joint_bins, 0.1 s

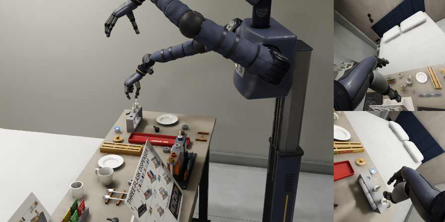R joints 33 60 -42 52 99 -40 -42, 551 -575 172, 0 0 -100, 98 18 0, 12, tips 15 28 125, 15 66 126, 6 43 74, -10 40 66, -21 39 60. L joints 119 -6 -84 55 -101 91 -119, 590 -109 676, 0 0 -100, -100 0 0, 96, tips 15 12 123, 21 -106 124, 4 -106 125, -13 -107 122, -28 -104 102. Torso joints 891. Base. Camera 625 1643 1183, -11 -89 -45, -99 13 -2

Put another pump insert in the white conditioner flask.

125 129 127 132 127 132 132 30 128 128 128 128 128 128 128 128 128 128 128 128 128 128 128 128 128 128 129 128 128 128 255 128 128 128 128 128 128 128 128 128 128 128 128 128 128 128 128 128 128 128
